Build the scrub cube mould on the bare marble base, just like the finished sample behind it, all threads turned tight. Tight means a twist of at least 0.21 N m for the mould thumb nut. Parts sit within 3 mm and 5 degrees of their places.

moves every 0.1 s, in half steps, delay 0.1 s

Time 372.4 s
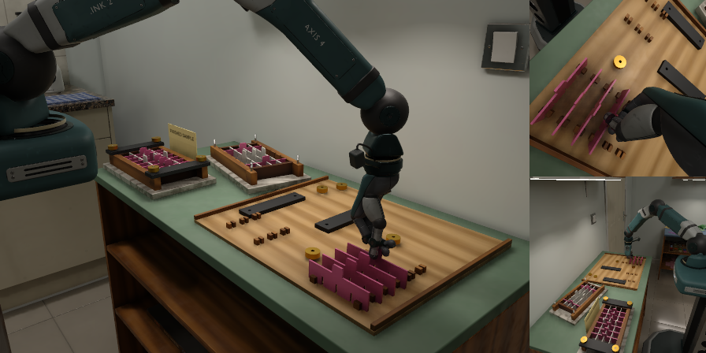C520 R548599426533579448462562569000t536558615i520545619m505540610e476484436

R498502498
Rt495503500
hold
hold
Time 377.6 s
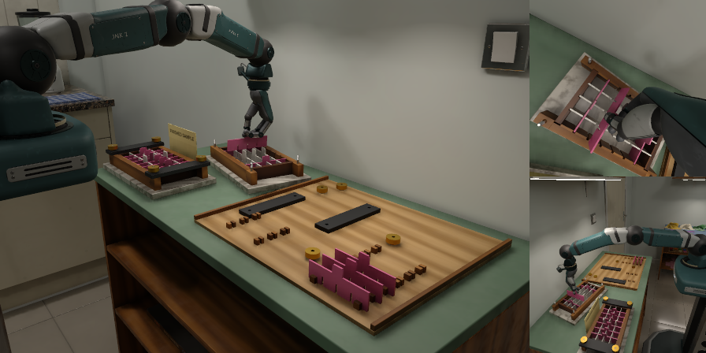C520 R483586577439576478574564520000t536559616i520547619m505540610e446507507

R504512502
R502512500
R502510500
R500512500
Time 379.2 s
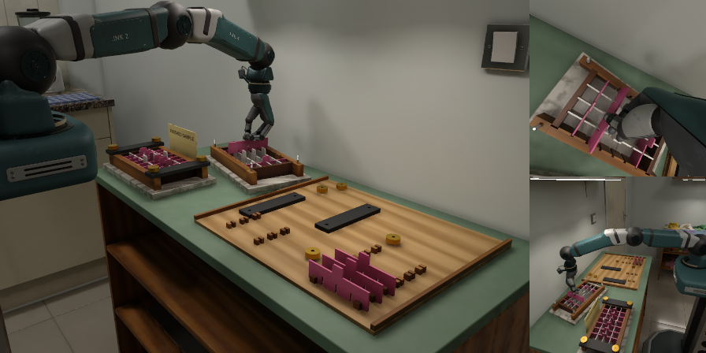C520 R483588577440577479574564520000t536558616i520545619m505540610e446508507

R498504498
R498506498
R498506498
R498506498
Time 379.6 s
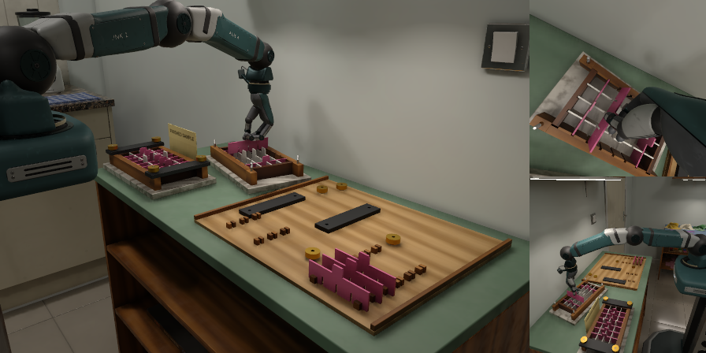C520 R483588577440577479574564520000t536559616i520546619m505540610e446508507

R496506498
R494508498498498502500
R494508500
hold
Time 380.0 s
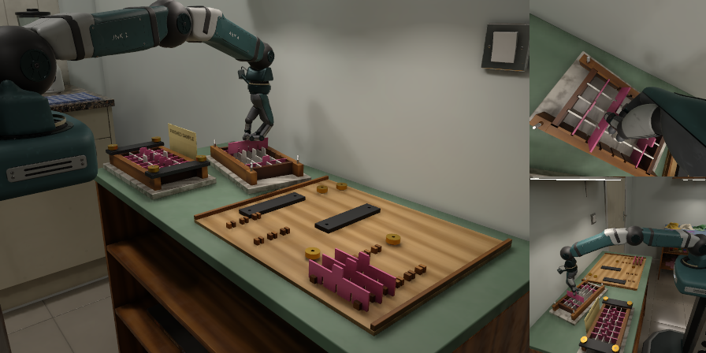C520 R483588577440577478574564520000t536559616i520545619m505540610e446508507

R496510500
R498510500
R500500500500500500500
hold
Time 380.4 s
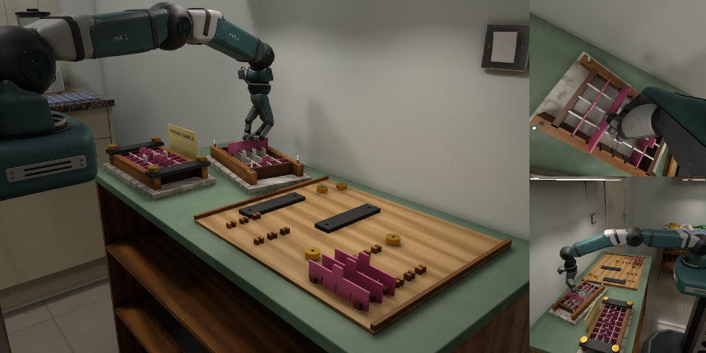C520 R483588577440577478574564520000t536559616i520545619m505540610e446509507

hold
hold
hold
hold
hold
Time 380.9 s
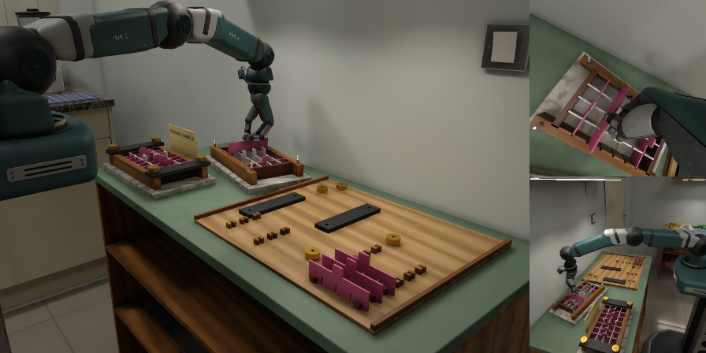C520 R483588577440577478574564520000t536559616i520546619m505540610e446508507

R498500498
R496498498
R496498498500502500500
R498502498
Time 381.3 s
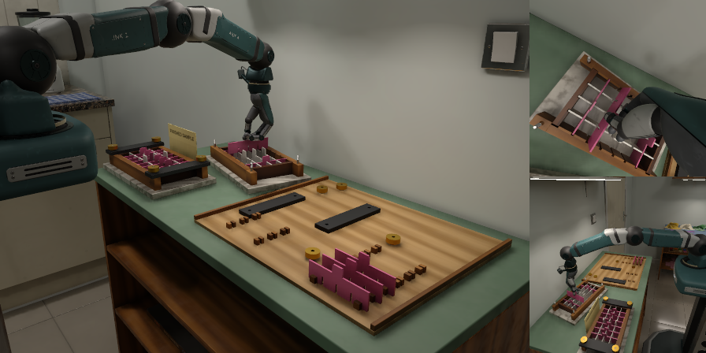C520 R483588577440577478574564520000t536559616i520546619m505540610e446507507

R498506498
R498506498
R498506498
R496508500
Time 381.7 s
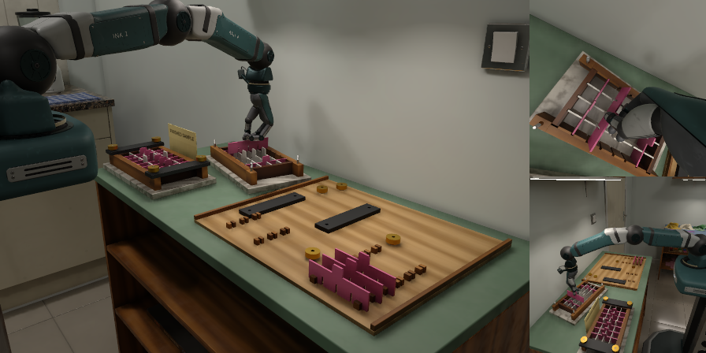C520 R483588576440577479575564520000t536559616i520546619m505540610e446507507

hold
R494508500
R496510502
hold
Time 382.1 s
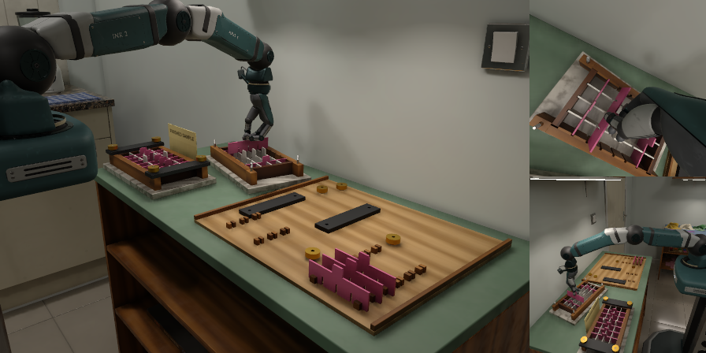C520 R483588577440577479575564520000t536559616i520545619m505540610e446507507

R498510500
R500500500500500500500
R500500500
hold
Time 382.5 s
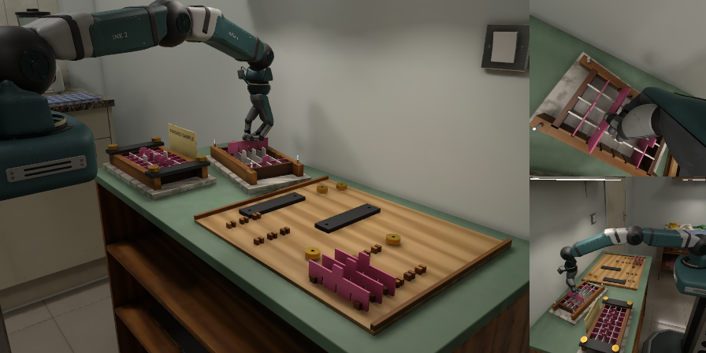C520 R483588577440577480575563520000t536559616i520545619m505540610e446507507

hold
hold
hold
R500498500
R500494500
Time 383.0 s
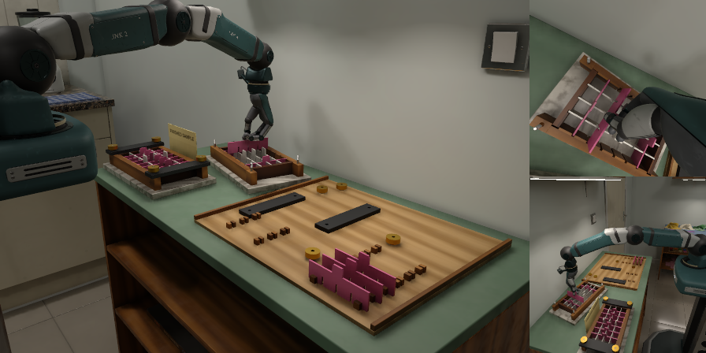C520 R483588577440577479575563520000t536559616i520545619m505540610e446507507

hold
hold
hold
hold
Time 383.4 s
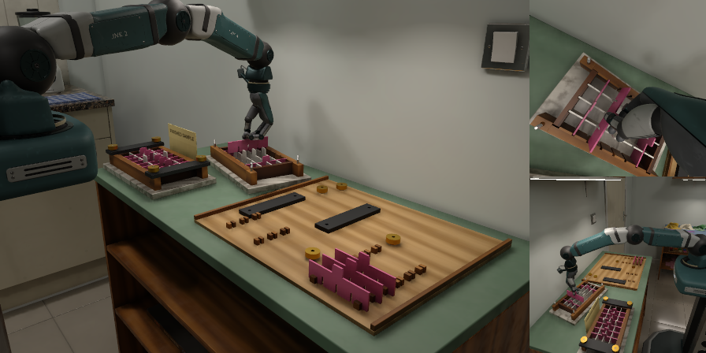C520 R483588577440577479575564520000t536559616i520546619m505540610e446506507

R500502500
R500506500500498500500
R500508500
R500510500
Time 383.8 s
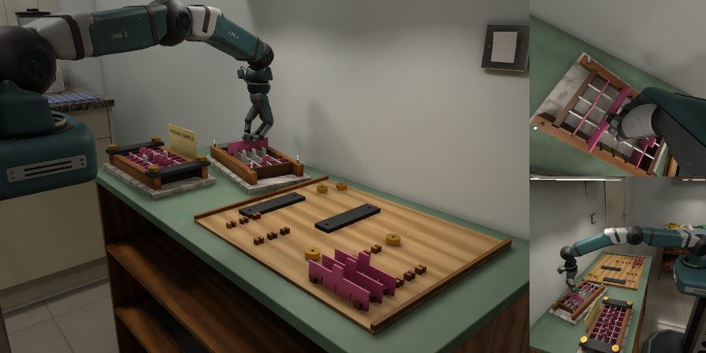C520 R483589577440577479574564520000t536559616i520546619m505540610e446507507

R500510500
R500512502
R500512504
R500512504
